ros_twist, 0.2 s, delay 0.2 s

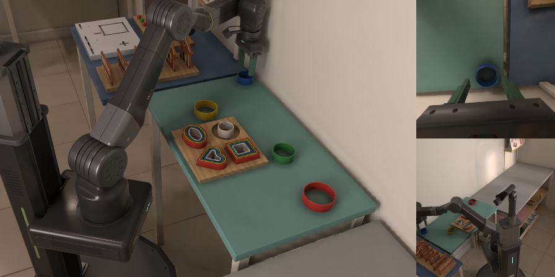R 396 591 62, 0 -1 -100, -57 82 -1, 68. Base. Camera 480 -819 877, -11 76 -64, 98 18 4

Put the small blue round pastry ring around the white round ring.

twist: {linear: {x: 0.000, y: 0.000, z: 0.000}, angular: {x: 0.00, y: 0.00, z: 0.00}}
gripper: {position: 0.068}
cmd_vel: {linear: {x: 0.000, y: 0.000}, angular: {z: 0.00}}
